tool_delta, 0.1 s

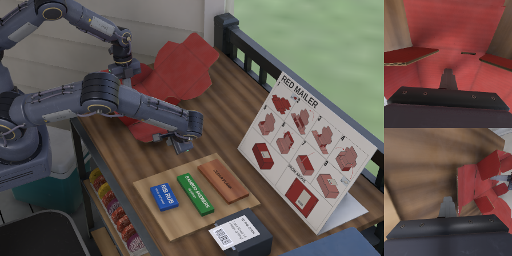R -64 1148 1371, -30 77 56, -37 -64 67, 0. L -234 1167 1683, 9 99 -15, 88 -1 48, 0. Base. Camera 2043, 0 62 78, 100 -1 0

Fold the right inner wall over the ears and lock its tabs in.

R500500500500500500500 L503499517500500500501 B500500500
